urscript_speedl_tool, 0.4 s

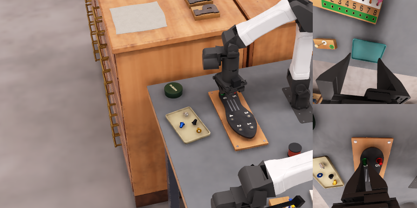R 168 1216 1453, 0 100 1, 90 -1 43, 12. L 207 1160 780, -1 100 4, 20 4 -98, 75. Camera 2048, -4 66 75, 100 6 0

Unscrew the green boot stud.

speedl(in_tool([0.000, 0.000, -0.001, 0.02, 0.00, -0.02]), a=5) # right
rq_move(163) # right
speedl(in_tool([0.000, 0.000, 0.000, 0.00, 0.00, 0.00]), a=5) # left
rq_move(0) # left
